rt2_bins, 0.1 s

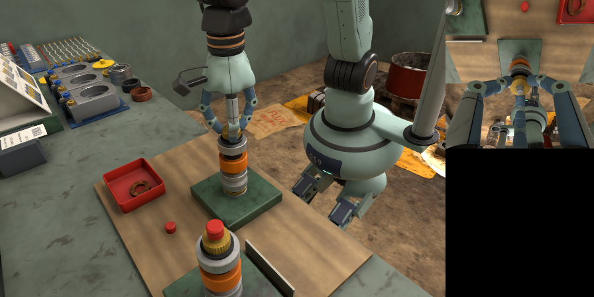R 466 88 1061, 0 0 -100, -50 -87 0, 29, tips 0 -22 146, 20 10 146, -19 12 146. Base. Camera 734 474 1365, -43 -68 -60, -81 58 -7

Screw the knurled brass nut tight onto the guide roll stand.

0 128 128 128 128 128 89 229 128 128 128 128 128 128 128 128 128 128 128 128
